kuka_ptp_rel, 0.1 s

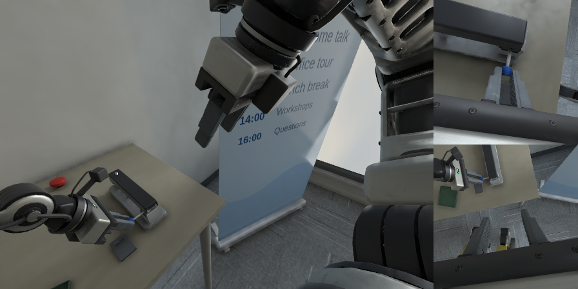R joints 137 65 -79 137 -63 97 64, 288 -197 1094, 47 11 -88, 23 -97 0, 49. L joints 100 21 -118 96 -77 32 -10, 464 -39 810, 13 -53 -84, -97 -23 0, 15. Torso joints 311. Base. Camera 110 -56 1207, 67 -53 -52, -62 -78 0

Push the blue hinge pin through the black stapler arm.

L: PTP_REL {A1 -0.11, A2 -0.41, A3 0.13, A4 -0.41, A5 0.07, A6 0.09, A7 0.04}
L: GRIP(0.2)
